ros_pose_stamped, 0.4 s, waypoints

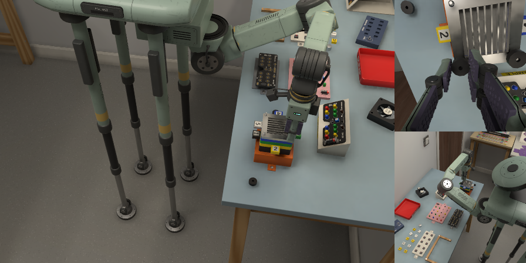R 527 -302 135, 0 0 -100, 9 100 0, 22. Base. Camera 443 -1081 1025, -15 63 -77, 98 22 0
pose: {position: {x: 0.5270, y: -0.3024, z: 0.1346}, orientation: {x: 0.045, y: 0.999, z: 0.001, w: 0.001}}
gripper: {position: 0.0223}
base: {forward: 0.0000, left: 0.0000, turn_left: 0.000}

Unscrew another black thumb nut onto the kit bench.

pose: {position: {x: 0.5270, y: -0.3016, z: 0.1348}, orientation: {x: -0.437, y: 0.900, z: 0.001, w: 0.001}}
gripper: {position: 0.0164}
base: {forward: 0.0002, left: 0.0002, turn_left: 0.000}
